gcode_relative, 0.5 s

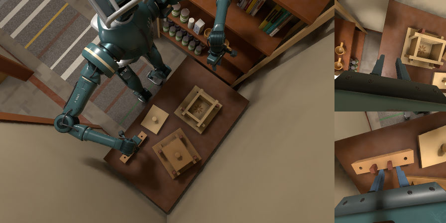R 395 -451 103, 0 -1 -100, 0 100 -1, 33. L 488 183 217, 34 -4 -94, 0 -100 4, 32. Base. Camera 503 -287 1152, -8 10 -99, 78 62 0

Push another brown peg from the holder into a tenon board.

T1 G91 G1 X-0.2 Y0.4 Z-33.3 A0.0 B0.2 C-0.3 S32.8
